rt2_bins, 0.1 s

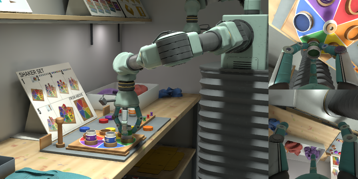R 408 -324 306, 0 0 -100, 0 100 0, 142, tips 0 -82 147, 71 41 147, -71 41 147. L 344 451 67, -1 0 -100, 99 -13 -1, 32, tips 0 25 145, 20 -11 145, -21 -12 146. Base. Camera -368 1642 447, 49 -86 -16, -87 -50 0

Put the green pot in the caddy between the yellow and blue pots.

0 128 128 128 128 128 128 0 128 128 128 128 128 128 128 128 128 128 128 126 128 128 128 223 128 128 128 128 128 128 128 128 128 128 128 128
